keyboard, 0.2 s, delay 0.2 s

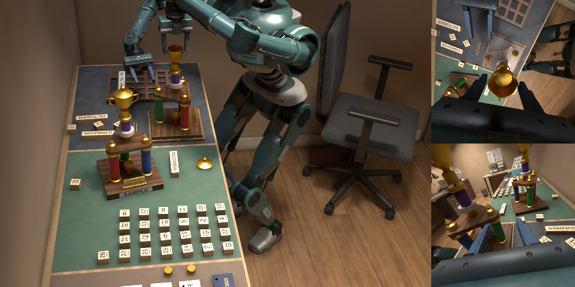R -227 1029 1745, 34 27 -90, -93 1 -36, 54. L -107 867 1694, 0 100 0, 96 0 26, 67. Base. Camera 1202, 2 60 80, 100 -4 0

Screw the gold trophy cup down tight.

L> r10 q12
